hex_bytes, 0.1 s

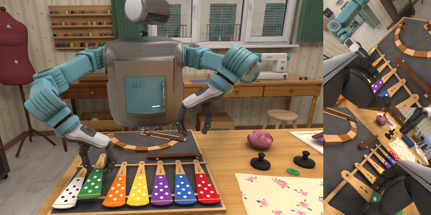R -179 333 489, 0 100 0, 100 0 4, 28, tips 15 21 125, 21 62 125, 4 65 125. L 92 241 536, 0 100 0, 100 0 3, 41, tips 15 -19 124, 21 -75 125, 4 -75 125. Base. Camera 385, 0 30 95, 100 1 0

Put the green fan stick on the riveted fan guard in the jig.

8B08947EE7FF7E274CDF480080080080080080080080080080080080080080080090E800800800800800800800800800800800800
